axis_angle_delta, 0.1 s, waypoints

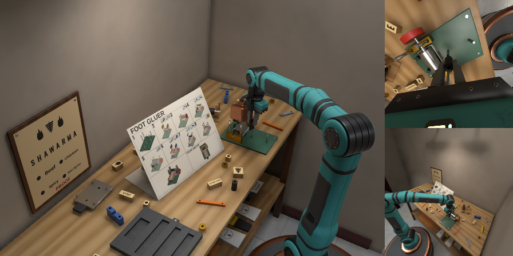R 462 -319 106, 0 0 -100, -97 26 0, 20. Base. Camera -43 1081 1110, 41 -70 -58, -86 -51 2

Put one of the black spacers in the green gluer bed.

position: -0.1 -0.7 -0.3; rotation: -0.18 0.98 0.09 0.3; gripper: 1.0
base: 0.0 0.0 0.0
